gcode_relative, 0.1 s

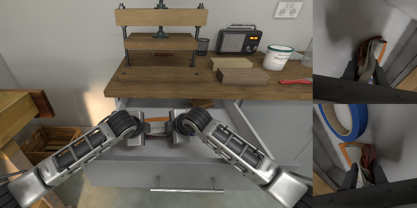R 563 -47 44, 60 29 -75, -77 -6 -64, 32. L 557 49 43, 64 -20 -75, 77 5 64, 32. Base. Head 0 35. Camera 128 0 472, 82 0 -57, 0 -100 0

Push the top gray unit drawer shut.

T1 G91 G1 X-0.6 Y-4.7 Z3.2 A0.0 B0.4 C-0.1 S32.4
T2 G91 G1 X-0.6 Y4.1 Z2.2 A0.0 B0.6 C-0.1 S32.2
